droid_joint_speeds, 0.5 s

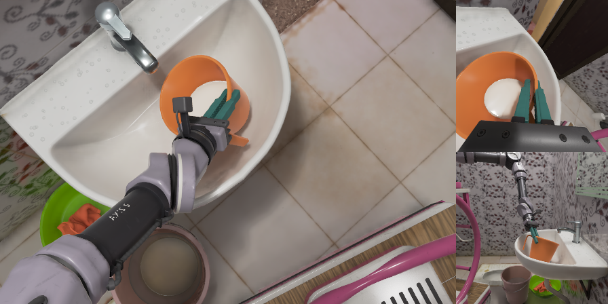R joints 50 85 -35 100 -106 23 -20, 151 -701 731, -66 -47 -59, -73 58 36, 7. Camera 257 -503 1547, -7 -13 -99, -90 45 0

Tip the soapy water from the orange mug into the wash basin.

[-0.07, 0.13, -0.11, -0.16, 0.48, 0.18, -1.20, 1.00]
